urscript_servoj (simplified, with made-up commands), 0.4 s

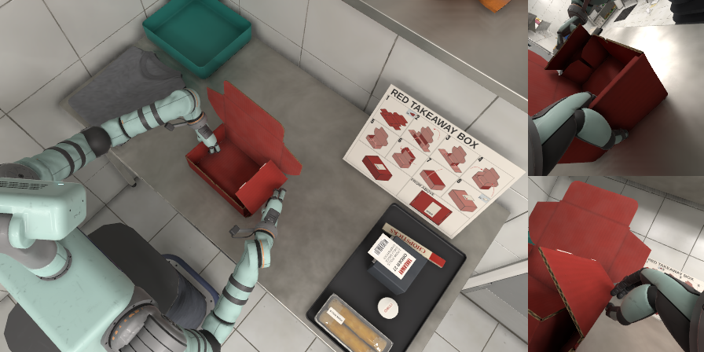R joints 8 10 -3 117 39 -50 22, 516 -160 85, 50 43 -75, 84 -1 55, 18, tips 13 34 101, 17 63 106, 4 67 104. L joints 49 27 -26 72 101 -101 -30, 535 128 17, 0 9 -100, 0 100 9, 4, tips 13 -31 103, 18 -47 104, 3 -49 103. Torso joints 240. Base. Camera 188 -396 1185, 31 25 -92, 65 -76 1
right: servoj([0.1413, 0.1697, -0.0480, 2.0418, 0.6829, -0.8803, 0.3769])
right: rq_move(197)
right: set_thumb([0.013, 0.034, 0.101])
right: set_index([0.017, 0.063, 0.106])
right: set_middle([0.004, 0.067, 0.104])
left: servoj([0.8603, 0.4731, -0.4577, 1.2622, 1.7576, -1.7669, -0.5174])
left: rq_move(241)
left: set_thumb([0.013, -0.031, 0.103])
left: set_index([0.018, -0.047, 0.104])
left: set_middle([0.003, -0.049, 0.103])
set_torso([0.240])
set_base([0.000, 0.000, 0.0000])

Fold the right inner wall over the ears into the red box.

right: servoj([0.3104, 0.2575, -0.1508, 2.0430, 0.7521, -1.2308, 0.4774])
right: rq_move(77)
right: set_thumb([0.013, 0.008, 0.105])
right: set_index([0.018, 0.071, 0.105])
right: set_middle([0.004, 0.072, 0.105])
left: servoj([0.8583, 0.4689, -0.4593, 1.2542, 1.7515, -1.7632, -0.5252])
left: rq_move(253)
left: set_thumb([0.016, -0.051, 0.095])
left: set_index([0.017, -0.036, 0.100])
left: set_middle([0.003, -0.047, 0.103])
set_base([0.000, 0.000, 0.0002])
